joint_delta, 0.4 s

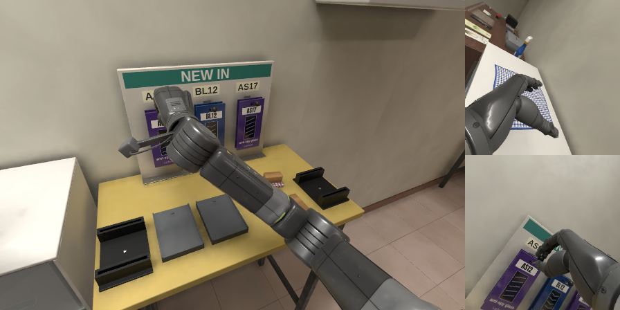R joints 63 19 -41 102 -10 -64 48, 675 -101 266, 82 0 -58, 58 1 82, 8, tips 15 35 124, 24 55 126, 6 59 125, -10 43 56, -22 42 51. L joints 51 41 -39 118 -17 -97 146, 594 320 220, 98 -1 -18, -1 -100 1, 96, tips 15 12 123, 21 -105 124, 4 -106 126, -13 -107 122, -28 -105 102. Torso joints 234. Base. Head -24 29. Camera 126 -35 501, 75 -36 -56, -40 -91 4

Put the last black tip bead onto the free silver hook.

R495498500489491515505492t502513496i499494498m500493497r500500500l501499501 L500500500500500500500499t500500500i500499500m500500500l500500500 B500500500
